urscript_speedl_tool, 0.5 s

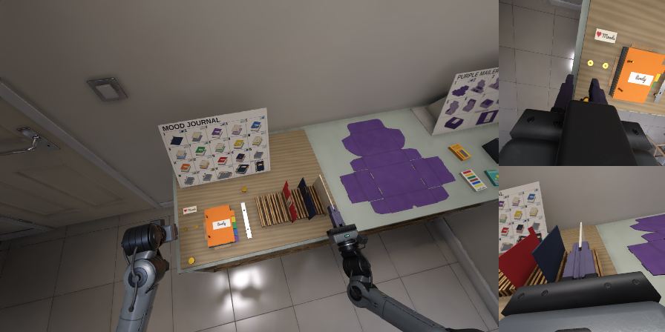R 321 782 226, -21 0 98, 98 0 21, 3. L -279 743 130, -5 97 25, 98 0 21, 30. Base. Head 0 62. Camera 1689, 0 88 47, 100 0 0

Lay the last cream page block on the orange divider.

speedl(in_tool([0.143, 0.001, 0.000, 0.00, 0.00, 0.00]), a=5) # right
rq_move(254) # right
speedl(in_tool([0.000, 0.000, 0.000, 0.00, 0.00, 0.00]), a=5) # left
rq_move(173) # left
set_base([0.000, 0.000, 0.000])
set_head([0.00, 0.00])
